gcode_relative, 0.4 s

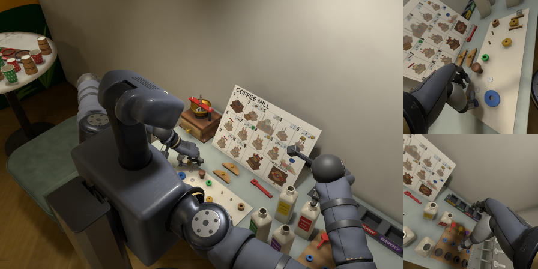R 440 -329 1140, 0 0 -100, 100 0 0, 96, tips 15 -12 123, 21 106 124, 4 106 125, -13 107 122, -28 104 102. L 408 207 836, 1 -1 -100, -70 72 -2, 13, tips 17 -27 106, 17 -67 107, 6 -43 75, -10 -40 66, -21 -39 59. Base. Camera -221 -497 1939, 51 51 -70, 70 -71 -1

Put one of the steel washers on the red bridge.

T2 G91 G1 X-0.1 Y0.3 Z-27.9
